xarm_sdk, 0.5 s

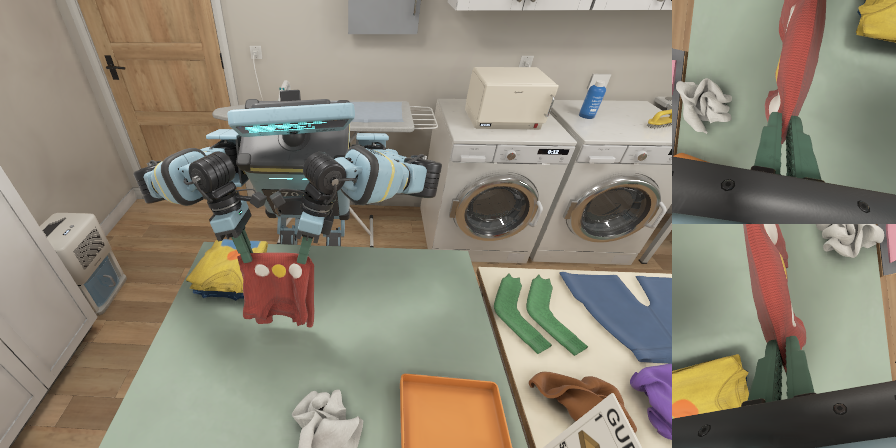R 589 -46 268, 21 26 -94, 98 0 22, 7. L 587 83 269, 21 -25 -94, -98 0 -22, 7. Base. Camera 1215 207 869, -78 -6 -62, -6 100 -1
right.set_servo_cartesian([588.7, -45.7, 267.6, 167.0, -14.8, 93.4])
right.set_gripper_position(52)
left.set_servo_cartesian([587.5, 83.1, 269.4, -167.0, -14.2, -93.2])
left.set_gripper_position(53)
base.move(0.0, 0.0, 0.0)

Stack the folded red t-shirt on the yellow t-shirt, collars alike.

right.set_servo_cartesian([587.8, -46.2, 268.1, 167.0, -14.8, 93.3])
right.set_gripper_position(46)
left.set_servo_cartesian([586.8, 83.2, 269.7, -167.0, -14.1, -93.2])
left.set_gripper_position(47)
base.move(-39.1, -82.8, 0.2)
